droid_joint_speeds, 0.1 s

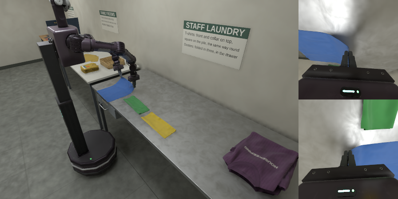R joints 77 12 -124 55 -54 10 50, 543 -136 871, -4 0 -100, -100 0 4, 2. L joints 68 32 -104 60 -46 21 32, 544 147 891, -3 -47 -88, 100 0 -3, 2. Torso joints 901. Base. Camera -225 -1499 1693, 48 69 -54, 81 -59 -4

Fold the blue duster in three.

[0.05, 0.20, 0.05, 0.41, 0.09, -0.30, 0.13, 0.96, -0.02, 0.18, 0.05, 0.34, 0.06, -0.24, 0.05, 0.96, 0.001, 0.000, 0.000, 0.00]
